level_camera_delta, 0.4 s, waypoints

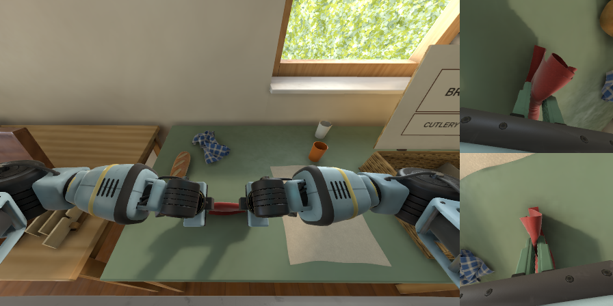R 62 485 234, -9 93 36, 0 36 -93, 6. L -81 485 235, 10 93 36, 0 -37 93, 19. Base. Head 0 45. Camera 530, 0 70 71, 100 0 0

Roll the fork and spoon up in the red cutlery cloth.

R500507482499500500499 L501507483499499500498 E500501
